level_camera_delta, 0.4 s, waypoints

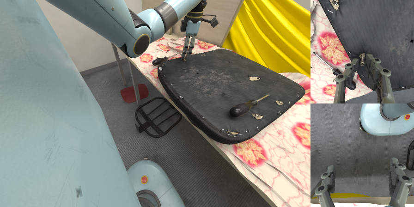R 253 361 -197, 0 100 0, -55 0 83, 104. L 158 261 539, 0 100 0, -4 0 -100, 16. Camera 1104, 0 78 62, 100 0 0

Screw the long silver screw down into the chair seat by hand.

R500500500 L499501500500492500492
